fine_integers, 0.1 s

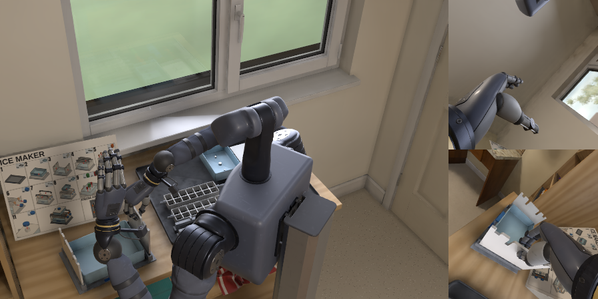R 502 -45 151, 9 0 -100, 42 91 4, 1, tips 14 38 124, 23 54 125, 6 54 126, -10 43 56, -22 42 51. L 393 168 589, 73 -49 47, 56 4 -83, 96, tips 15 12 123, 21 -106 124, 4 -106 125, -13 -107 122, -28 -104 102. Base. Camera -402 930 1532, 39 -66 -64, -85 -53 3
50208,-4520,15112,6597,29754,251,95,1415,3816,12439,2332,5432,12490,564,5389,12569,-989,4298,5574,-2192,4198,5080,39258,16755,58891,-3818,11724,-16144,9600,1507,1201,12308,2110,-10569,12422,402,-10623,12529,-1253,-10688,12155,-2814,-10439,10221,0,0,0

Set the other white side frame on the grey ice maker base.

50223,-4527,14799,6627,29724,196,0,1450,5424,11847,2194,4740,12219,554,4545,12173,-1018,4236,5584,-2141,4154,5116,39245,16778,58892,-3818,11721,-16146,9600,1508,1199,12309,2110,-10566,12423,402,-10620,12530,-1253,-10690,12154,-2814,-10437,10222,-6,-2,0
